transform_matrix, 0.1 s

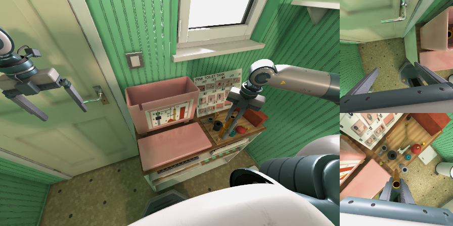R 362 -447 1014, 0 0 -100, -80 -59 0, 24. L 554 262 1135, 0 0 -100, 0 -100 0, 128. Base. Head -20 48. Camera 129 -28 1469, 63 -23 -75, -34 -94 0
right matrix: 0.594 -0.804 0.000 0.362 -0.804 -0.594 0.001 -0.447 0.000 -0.001 -1.000 1.014; gripper: 0.024
left matrix: 1.000 0.001 -0.003 0.554 0.001 -1.000 0.001 0.262 -0.003 -0.001 -1.000 1.135; gripper: 0.128
base: 0.000 0.000 0.000
head: -0.348 0.838

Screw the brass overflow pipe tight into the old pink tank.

right matrix: 0.608 -0.794 -0.001 0.362 -0.794 -0.608 0.001 -0.448 -0.002 0.000 -1.000 1.026; gripper: 0.000
left matrix: 1.000 0.001 -0.002 0.554 0.001 -1.000 0.000 0.262 -0.002 0.000 -1.000 1.135
